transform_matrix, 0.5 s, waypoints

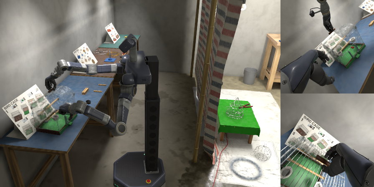R 682 17 325, 5 -2 -100, 94 -33 5, 26, tips 15 27 124, 21 67 125, 4 67 125, -13 68 122, -27 70 109. L 521 320 260, 31 -28 -91, -67 61 -42, 57, tips 14 -11 124, 24 -83 125, 7 -82 125, -10 -41 66, -21 -39 60. Base. Camera 118 1823 1185, -7 -89 -46, -100 8 -1
right matrix: 0.335 0.941 0.046 0.682 0.942 -0.334 -0.020 0.017 -0.004 0.050 -0.999 0.325; gripper: 0.026; thumb: 0.015 0.027 0.124; index: 0.021 0.067 0.125; middle: 0.004 0.067 0.125; ring: -0.013 0.068 0.122; little: -0.027 0.070 0.109
left matrix: -0.673 -0.673 0.307 0.521 -0.740 0.611 -0.282 0.320 0.001 -0.417 -0.909 0.260; gripper: 0.057; thumb: 0.014 -0.011 0.124; index: 0.024 -0.083 0.125; middle: 0.007 -0.082 0.125; ring: -0.010 -0.041 0.066; little: -0.021 -0.039 0.060
base: 0.000 0.000 0.000

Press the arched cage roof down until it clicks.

right matrix: 0.335 0.941 0.046 0.682 0.942 -0.334 -0.020 0.018 -0.003 0.050 -0.999 0.317; gripper: 0.019; thumb: 0.015 0.030 0.124; index: 0.021 0.063 0.125; middle: 0.004 0.063 0.125; ring: -0.013 0.063 0.122; little: -0.027 0.066 0.109
left matrix: -0.673 -0.673 0.307 0.521 -0.740 0.612 -0.281 0.320 0.001 -0.416 -0.909 0.260; thumb: 0.015 -0.010 0.124; middle: 0.007 -0.083 0.125
